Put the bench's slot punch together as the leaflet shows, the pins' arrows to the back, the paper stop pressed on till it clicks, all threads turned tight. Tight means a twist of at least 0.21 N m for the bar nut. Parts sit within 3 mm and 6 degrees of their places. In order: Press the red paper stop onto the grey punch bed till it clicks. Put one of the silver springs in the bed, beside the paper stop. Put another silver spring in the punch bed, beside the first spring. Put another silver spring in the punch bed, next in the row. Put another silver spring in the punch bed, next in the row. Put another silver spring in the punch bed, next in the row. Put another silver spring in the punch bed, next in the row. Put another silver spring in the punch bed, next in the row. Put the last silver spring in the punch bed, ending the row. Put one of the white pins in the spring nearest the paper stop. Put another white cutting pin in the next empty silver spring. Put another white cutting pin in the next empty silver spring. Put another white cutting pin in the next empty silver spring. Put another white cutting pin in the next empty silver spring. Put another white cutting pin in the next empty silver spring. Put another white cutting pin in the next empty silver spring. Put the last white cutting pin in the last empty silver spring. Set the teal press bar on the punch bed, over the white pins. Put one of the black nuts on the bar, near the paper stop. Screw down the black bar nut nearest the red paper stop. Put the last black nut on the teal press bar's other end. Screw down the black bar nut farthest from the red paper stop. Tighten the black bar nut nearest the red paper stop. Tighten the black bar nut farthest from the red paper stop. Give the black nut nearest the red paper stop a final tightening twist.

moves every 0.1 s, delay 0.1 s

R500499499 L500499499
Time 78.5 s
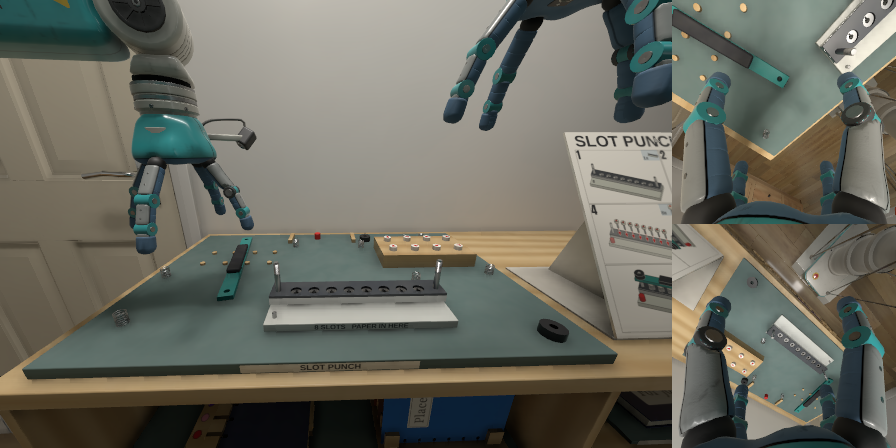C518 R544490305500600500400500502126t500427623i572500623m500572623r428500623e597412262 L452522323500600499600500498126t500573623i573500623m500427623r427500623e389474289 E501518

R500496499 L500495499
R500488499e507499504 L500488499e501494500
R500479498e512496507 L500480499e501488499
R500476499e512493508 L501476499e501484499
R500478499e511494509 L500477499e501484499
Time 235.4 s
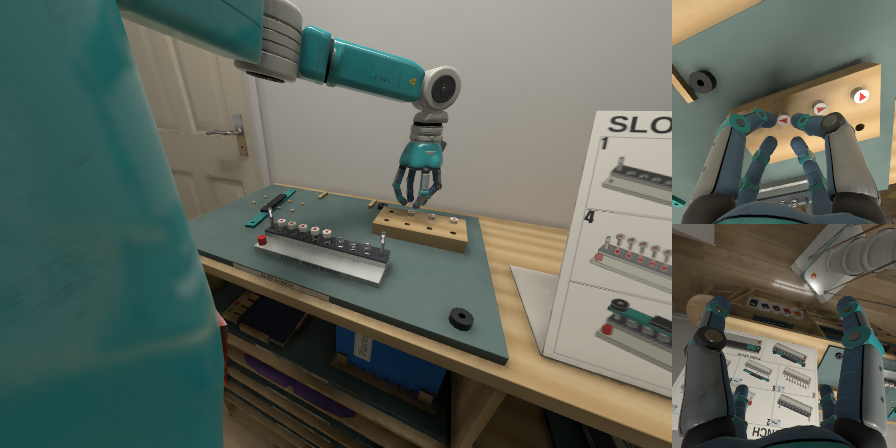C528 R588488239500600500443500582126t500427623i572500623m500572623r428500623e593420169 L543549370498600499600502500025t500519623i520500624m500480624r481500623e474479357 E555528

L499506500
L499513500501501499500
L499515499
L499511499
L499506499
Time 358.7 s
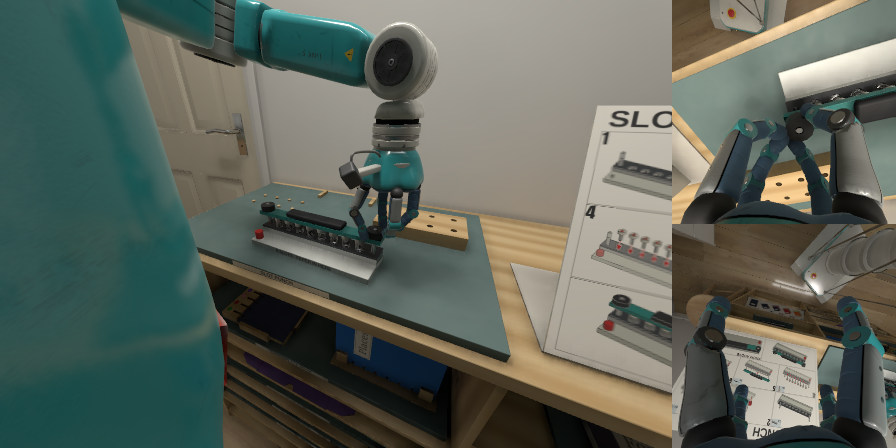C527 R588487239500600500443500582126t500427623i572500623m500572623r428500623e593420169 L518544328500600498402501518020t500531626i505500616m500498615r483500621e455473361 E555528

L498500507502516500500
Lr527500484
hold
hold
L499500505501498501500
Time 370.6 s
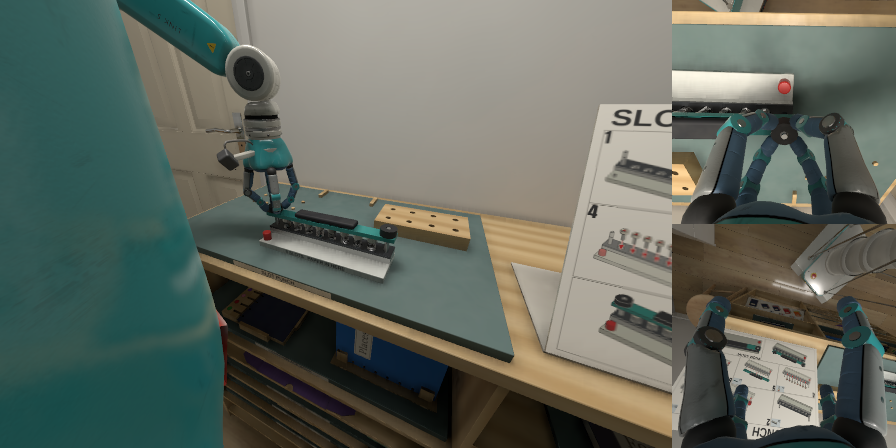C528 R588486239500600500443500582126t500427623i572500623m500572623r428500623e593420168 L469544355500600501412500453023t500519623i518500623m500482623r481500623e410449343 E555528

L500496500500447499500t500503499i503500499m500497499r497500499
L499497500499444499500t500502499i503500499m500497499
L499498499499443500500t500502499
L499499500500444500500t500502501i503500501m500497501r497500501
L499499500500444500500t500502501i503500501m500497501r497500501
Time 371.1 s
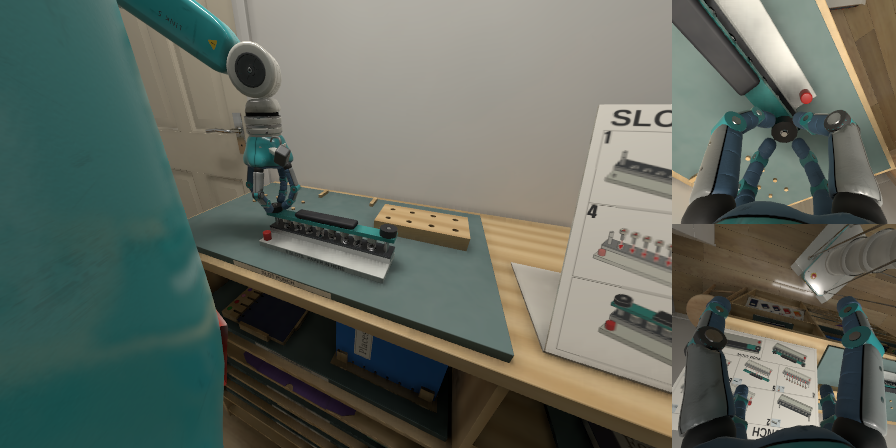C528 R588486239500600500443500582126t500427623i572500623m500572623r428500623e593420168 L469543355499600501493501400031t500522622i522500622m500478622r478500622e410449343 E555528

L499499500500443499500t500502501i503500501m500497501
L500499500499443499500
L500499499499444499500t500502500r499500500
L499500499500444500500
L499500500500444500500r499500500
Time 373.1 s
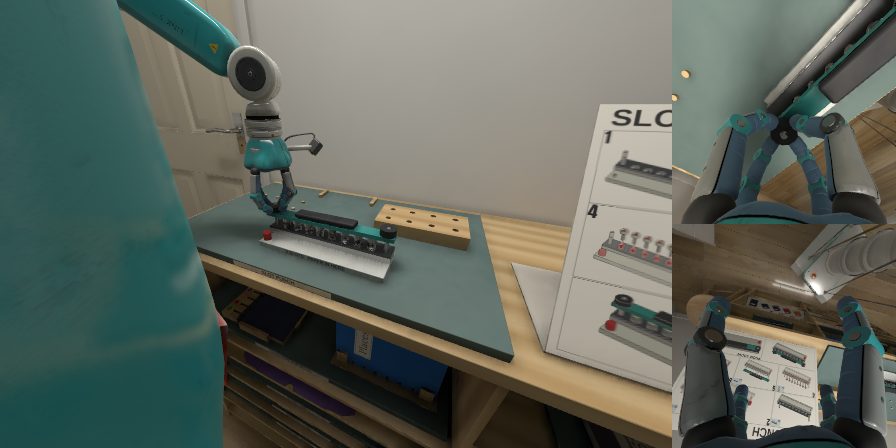C528 R588486239500600500443500582126t500427623i572500623m500572623r428500623e593420168 L469544355499600500577501436020t500517622i517500622m500484622r483500622e411449344 E555528

L500497499501557500500m500525484
L500497499501557500500
L500498499501558501500
L500498499501558501500
L500498499500559500500
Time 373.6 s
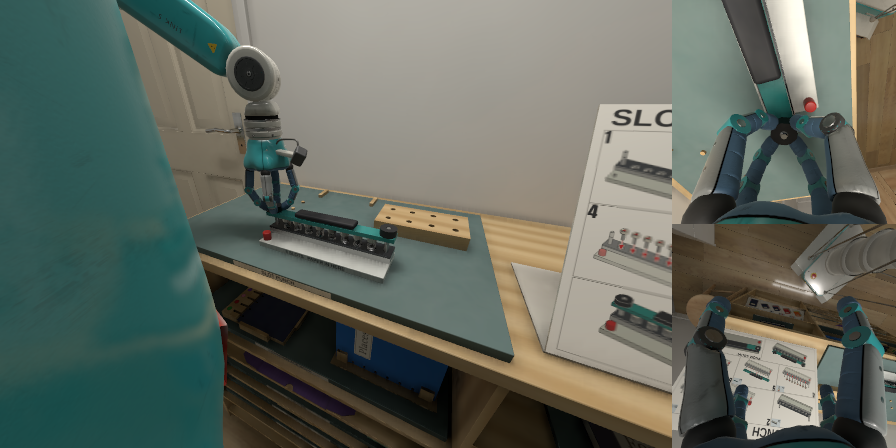C528 R588486239500600500443500582126t500427623i572500623m500572623r428500623e593420168 L469544355500600501487501401021t500517622i517500622m500483622r483500622e411449344 E555528

L500498499500559500500
L499498500501558501500r528500483
L499498500501557501500
L499498499500555501500
L499498499500536500500
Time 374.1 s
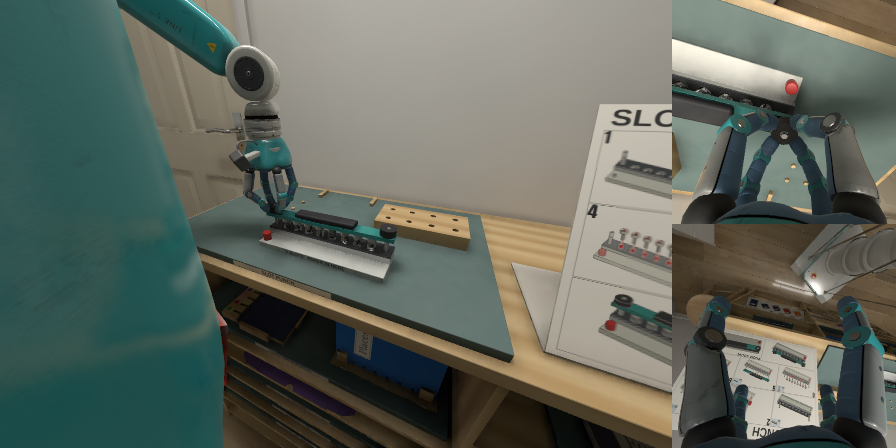C528 R588486239500600500443500582126t500427623i572500623m500572623r428500623e593420168 L469544355501600500409501459021t500519622i516500621m500484622r482500622e411449343 E555528

Lt500481489i476501485m500523485
L499499500500504500500
hold
hold
L499498500500498500500t500486492i481501489m499519489r521501488
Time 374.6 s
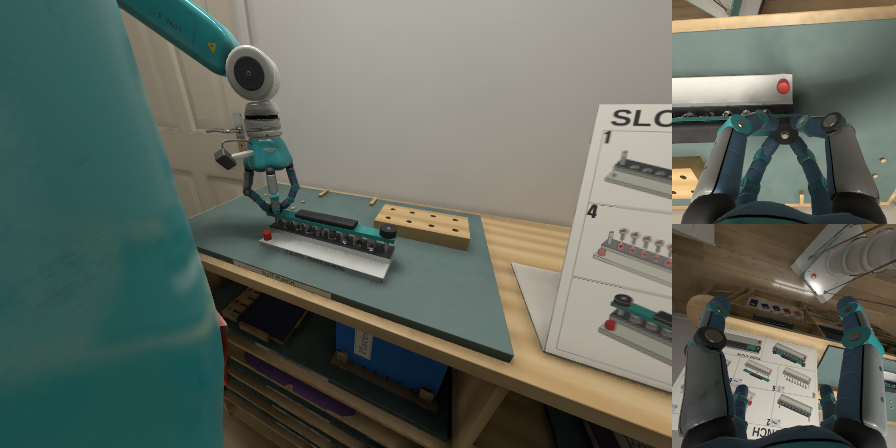C528 R588486239500600500443500582126t500427623i572500623m500572623r428500623e593420168 L469544355500600500404500471020t500518622i516500621m500484622r482500622e411448343 E555528

L499498500500492500500t500495498i493500497m500507497r508500497
L499498500500474500500t500501500i501500500m500499500r499500500
L499497500500455500500t500502500i501500500m500498500r498500500
L499497500500446500500t500502500i502500500m500498500r498500500
L499497499500445499500t500503500i502500500m500498500r498500500
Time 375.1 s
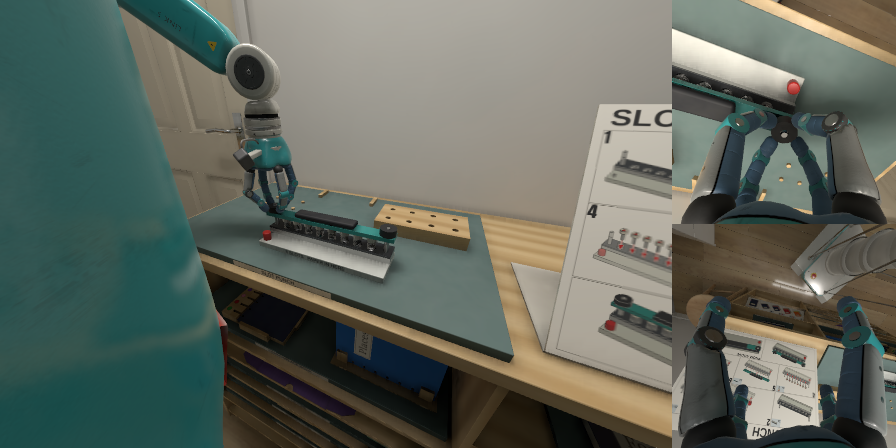C528 R588486239500600500443500582126t500427623i572500623m500572623r428500623e593420168 L469543355500600501437500423026t500520622i519500622m500481622r480500623e411448343 E555528

L500498499499444499500t500501500m500498500
L500499500499443499500
L500499500499444500500
L500499500500444500500t500501500i502500500m500497500r497500500
L500499499500444499500t500502500i503500500
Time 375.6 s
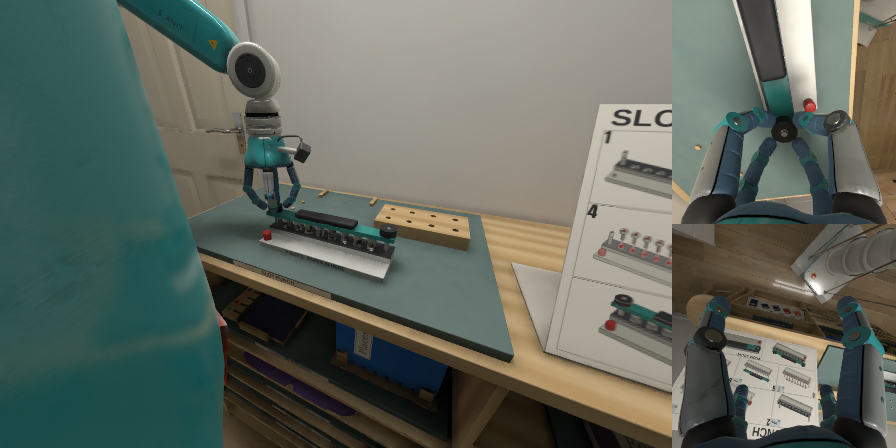C528 R588486239500600500443500582126t500427623i572500623m500572623r428500623e593420168 L469543355499600500524500403029t500522622i521500622m500479622r478500623e411448343 E555528

L499499499500444499500t500503501i504500501m500497501r497500500
L499499500500444500500m500497501
L499500500499444500500
L500501500499444499500
L500500500500447500500
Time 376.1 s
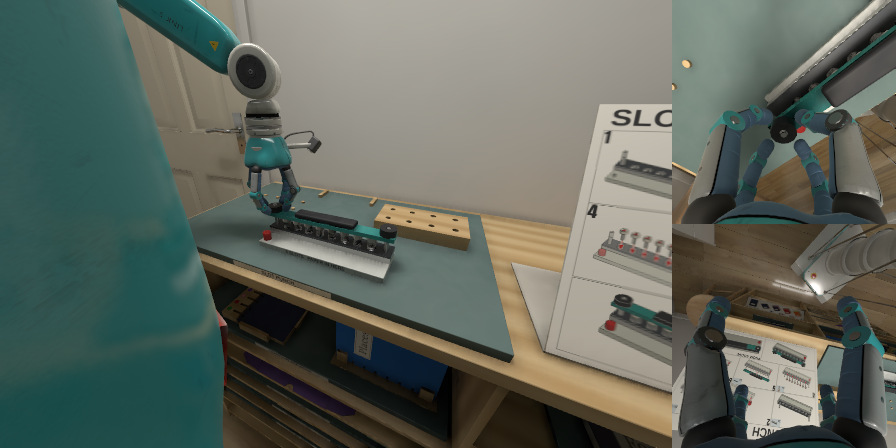C528 R588486239500600500443500582126t500427623i572500623m500572623r428500623e593420168 L469544355499600499598500482036t500525623i525500623m500475623r475500623e411448344 E555528

L500500500500467500500
L499499500500488500500
hold
hold
L500499499500502500500t500496500i496500500m500504500r504500500
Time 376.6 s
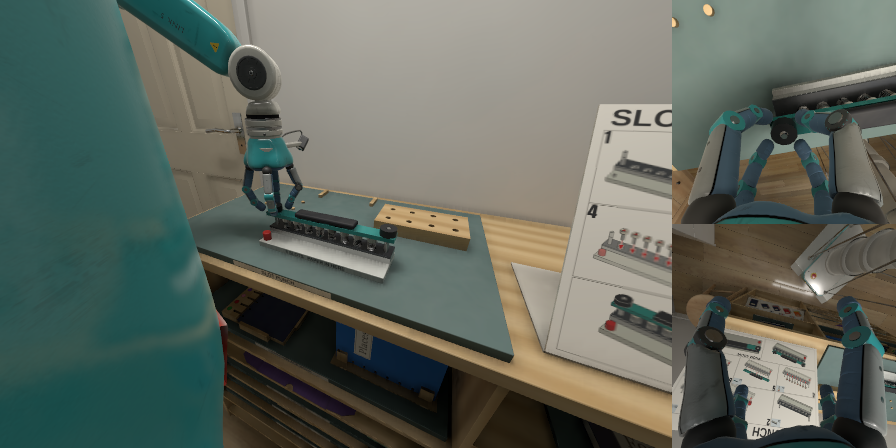C528 R588486239500600500443500582126t500427623i572500623m500572623r428500623e593420168 L469544355499600499599501512036t500525623i525500623m500475623r475500623e411449344 E555528

L500499499500504500500t500489500i489500500m500511500r511500500
L499499499500506500500t500495498i492500497m500508497r508500497
L499499499500510500500t500498500i497500500m500503500r502500500
L499499499500527500500t500498499i497500499m500503499r502500499
L500498499501545500500t500489496i485500494m500513495r513500495
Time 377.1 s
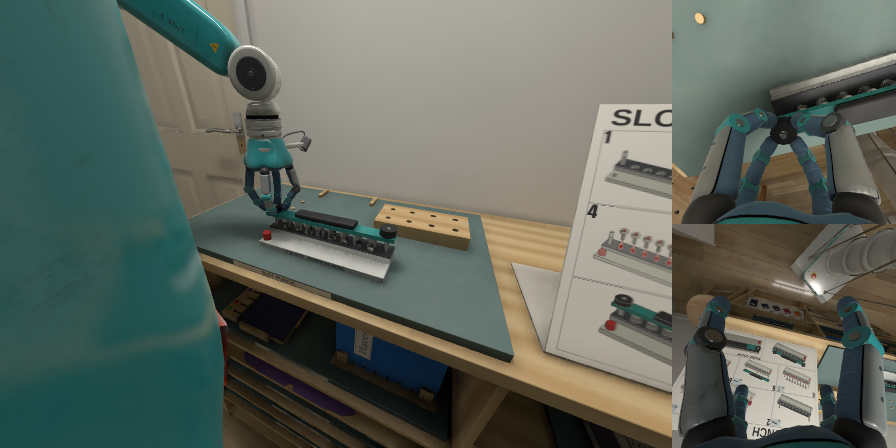C528 R588486239500600500443500582126t500427623i572500623m500572623r428500623e593420168 L469544355499600499599501489025t500519623i519500623m500481623r481500623e411449344 E555528

L500498500501554500500t500482491i475500486m500524487r524500487
L500498500500556500500r523500488
L500498500500555500500t500483490i474500484m500525485r524500486
L499498499501557500500t500481489i473500483m500527483r526500484
L499498499501558500500i472500482m500528482r528500482
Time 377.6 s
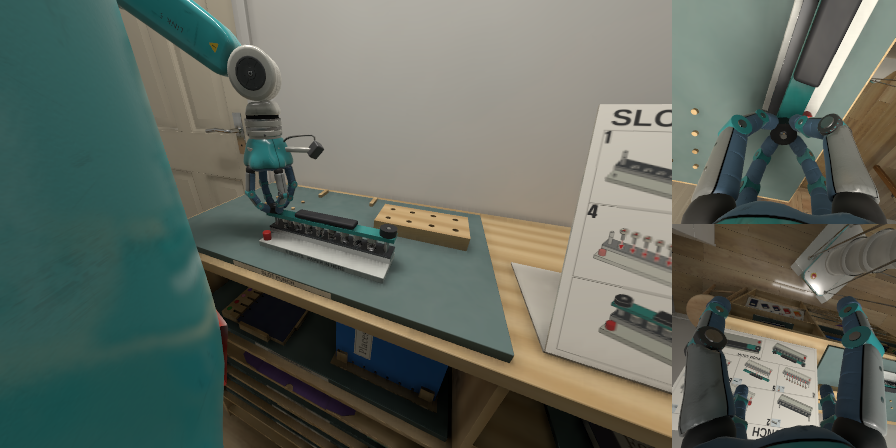C528 R588486239500600500443500582126t500427623i572500623m500572623r428500623e593420168 L469544355499600500545500411022t500517622i518500623m500481623r483500622e411448343 E555528

L500498500501558500500i470500481m500530481
L501499501500558501500i470500480m500530480r526500483
L500499500500557501500
L500499500501558500500i471500481m500529481r527500482
L502499501501558499500
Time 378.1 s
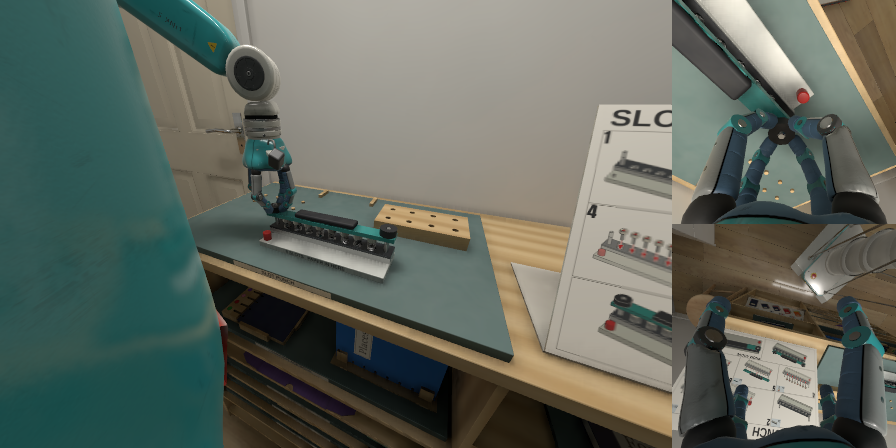C528 R588486239500600500443500582126t500427623i572500623m500572623r428500623e593420169 L468544355500600501447501415020t500515622i518500623m500482623r484500622e411448343 E555528

L501499500500558501500
L501499499500555501500
L500499499500536500500
L502499499500515499500
Lm500531480
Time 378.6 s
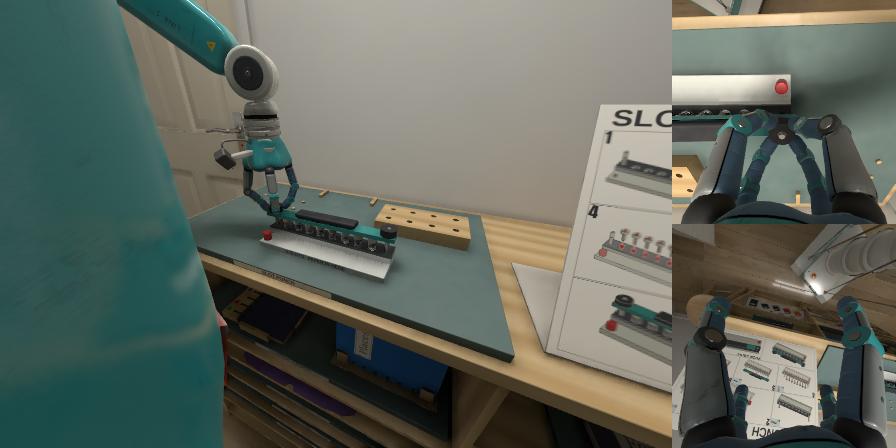C528 R588486239500600500443500582126t500427623i572500623m500572623r428500623e593420168 L468544355500600501404501471020t500515622i517500623m500482623r484500622e411448343 E555528

hold
Lt500486493i477500487m500524487r521499488
L501499499500498500500t500495498i492500497m500509497r508500497
L501499499500492500500t500501500i501500500m500499500r499500500
L501498499500474500500t500502500i502500500m500498500r498500500
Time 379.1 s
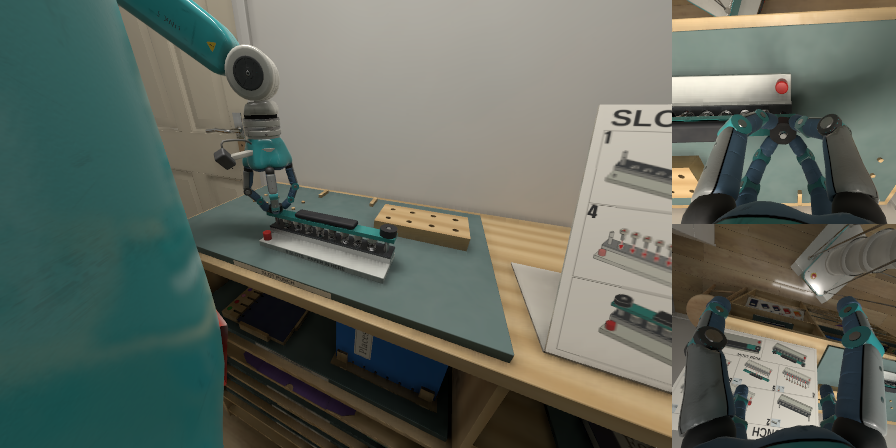C528 R588486239500600500443500582126t500427623i572500623m500572623r428500623e593420169 L469544355500600501406501466023t500518623i518500623m500481623r482500623e411448343 E555528

L500498499499455499500t500502499i503500499m500497499r498500499
L500497499499445499500t500503499i503500499m500496499r497500499
L500497500499443500500t500505500i505500500m500495500r495500500
L499498500500444500500
L499499500500444500500
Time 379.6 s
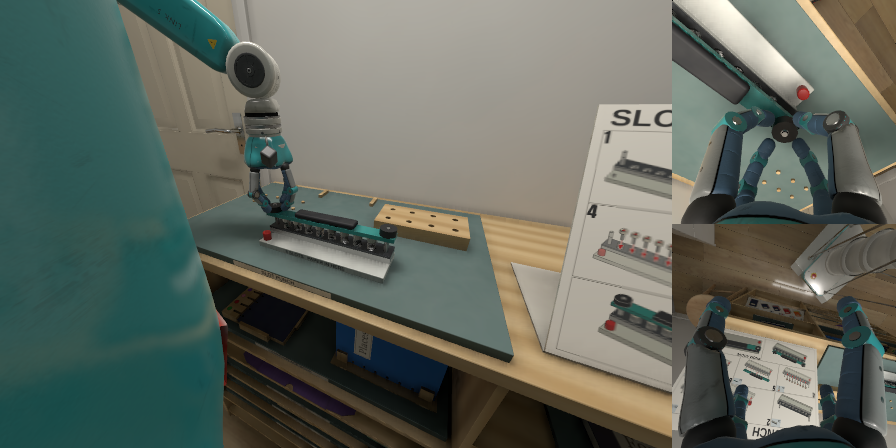C528 R588486239500600500443500582126t500427623i572500623m500572623r428500623e593420168 L469543355500600501472501404034t500523623i524500623m500476623r477500622e411448343 E555528

L499499500500444499500
L500499499499444499500t500501500
L500499499499445500500
L500499500500444500500
L499499500500443500500
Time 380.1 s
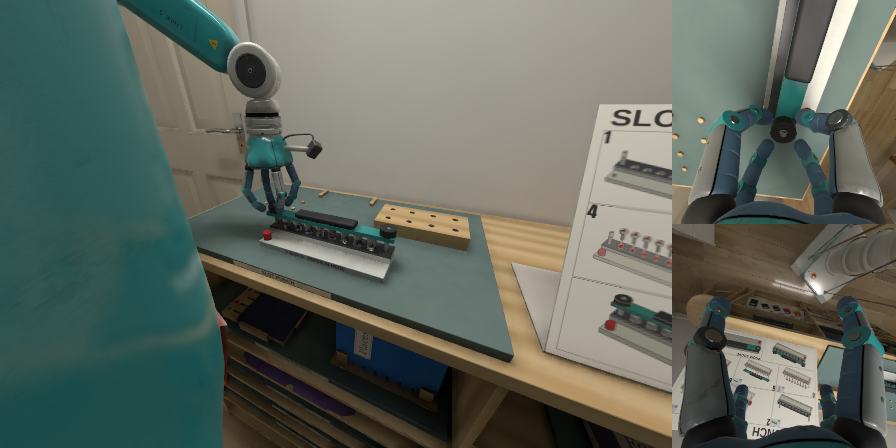C528 R588486239500600500443500582126t500427623i572500623m500572623r428500623e593420168 L469543355499600500569501428036t500525623i525500623m500475623r475500623e411448343 E555528

L499500500500444499500
L499501500500444499500
L499501500499447500500
L500500500499467500500
L500499499500488500500
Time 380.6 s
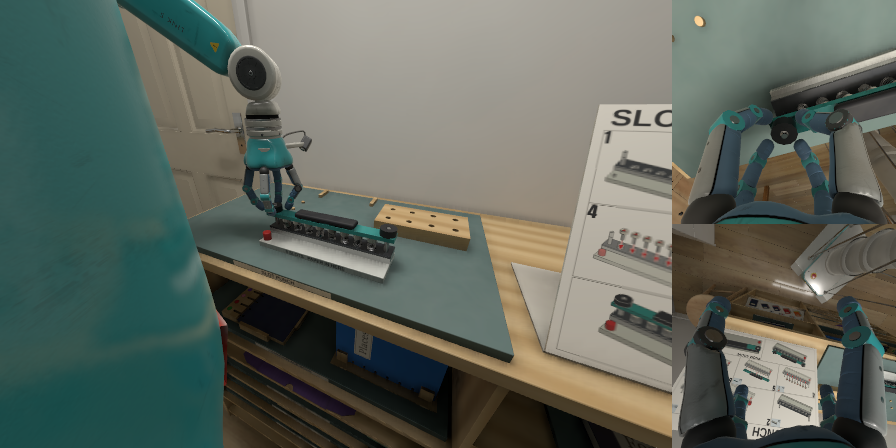C528 R588486239500600500443500582126t500427623i572500623m500572623r428500623e593420168 L469544355499600499600501509036t500525623i525500623m500475623r475500623e411449344 E555528

hold
hold
L499498500500502500500t500496500i496500500m500504500r503500500
L499499500500503500500t500489500i489500500m500511500r511500500
L500499499500505500500t500495498i492500497m500508497r507500497
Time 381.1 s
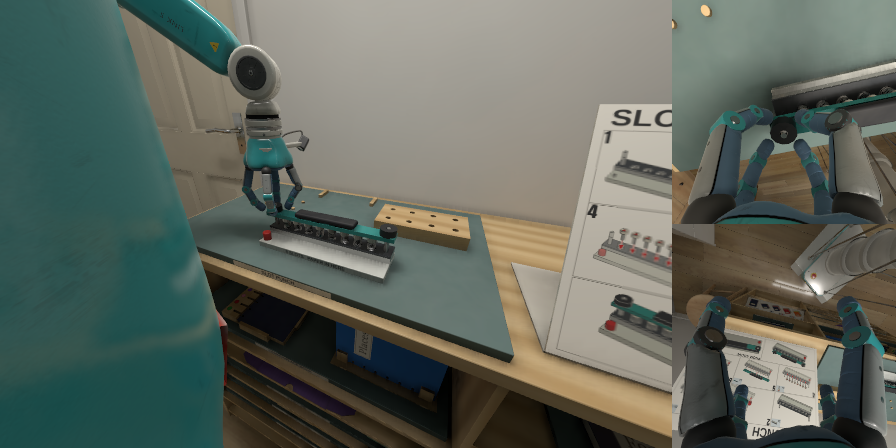C528 R588486239500600500443500582126t500427623i572500623m500572623r428500623e593420168 L469544355499600499600501509029t500521623i522500623m500478623r478500623e411448344 E555528

L500499499500511500500t500498500i498500500m500502500r502500500
L500498499501528500500t500498499i497500499m500502499r501500499
L500498499501545500500t500489496i486500494m500514494r512500495
L500499500500554500500t500482491i474500486m500525486r524500487
L500499500500556500500t500479488i469500480m500530481r528500483
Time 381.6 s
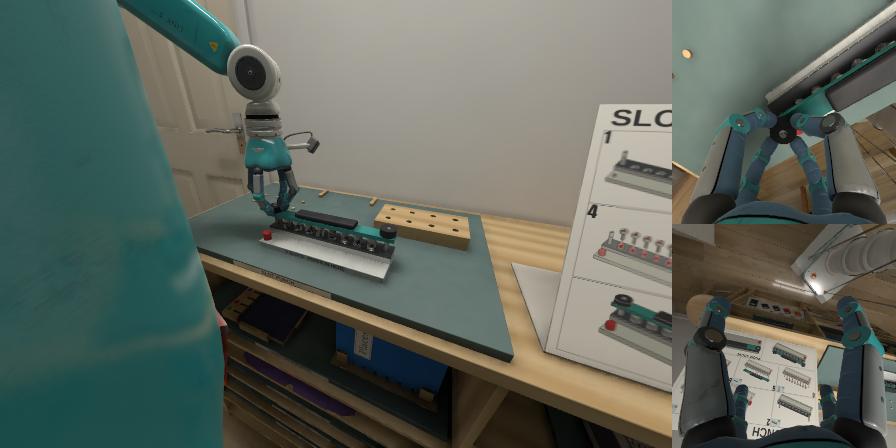C528 R588486239500600500443500582126t500427623i572500623m500572623r428500623e593420168 L469544355499600500588501452021t500517622i518500623m500482622r483500622e411448344 E555528

L499498500501556500500
L499498499501556500500i472500482
L499498499501558501500
L499498500500558501500
L500499500500557500500i472500481m500530480
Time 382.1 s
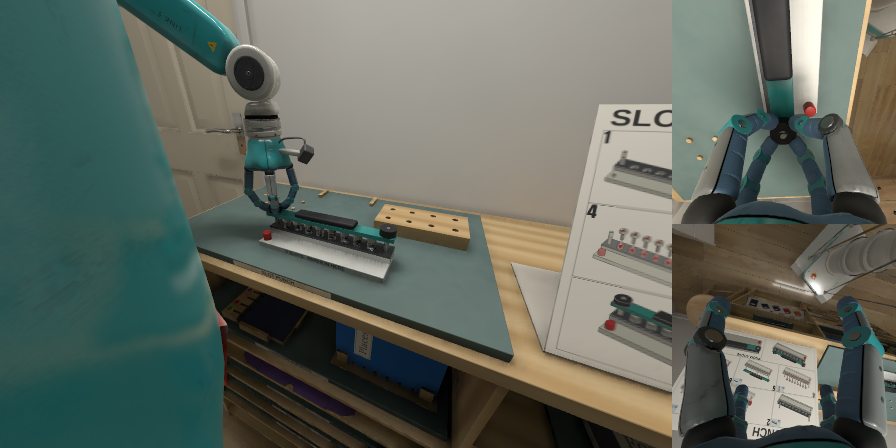C528 R588486239500600500443500582126t500427623i572500623m500572623r428500623e593420168 L469544355499600501505501400020t500516622i517500622m500483622r484500622e411448343 E555528

L500499500500557500500
L500499500501558500500m500529481
L501499500501559500500
L500498500501558501500
L500498500500555500500t500482490i473499483r527499482
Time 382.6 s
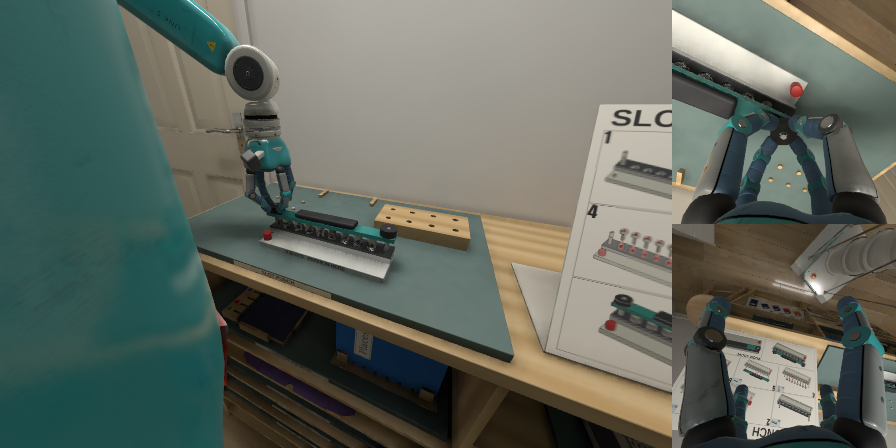C528 R588486239500600500443500582126t500427623i572500623m500572623r428500623e593420168 L469544355500600501417501444021t500516622i517500622m500482623r483500622e411447343 E555528

L500499500500535500500
L501499501501515500500t500483490i475499484m500531480r529499482
Lt500484491i475499484m500532479r529499482
Li475498483m500533477r529499481
Lt500488494i480499489m500526485r524499487
